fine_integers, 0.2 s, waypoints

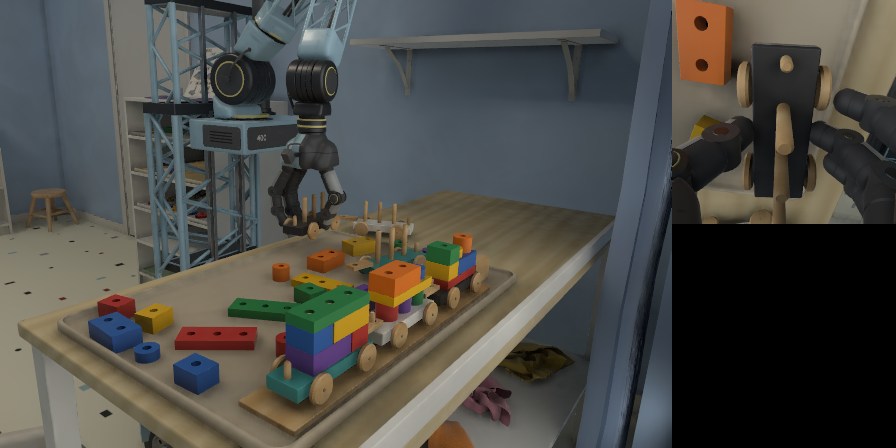R 455 -216 87, -1 0 -100, -100 -8 1, 43, tips 0 -36 176, 30 48 178, 0 30 179, -30 48 178. Base. Camera 1096 -1063 357, -54 80 -26, 82 57 2
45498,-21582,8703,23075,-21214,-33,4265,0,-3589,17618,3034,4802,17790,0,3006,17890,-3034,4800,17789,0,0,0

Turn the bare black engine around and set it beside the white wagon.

45411,-19250,7940,21615,-22669,-153,2772,0,-2641,17416,3034,4846,17786,0,1375,17412,-3034,4845,17785,17,0,-4
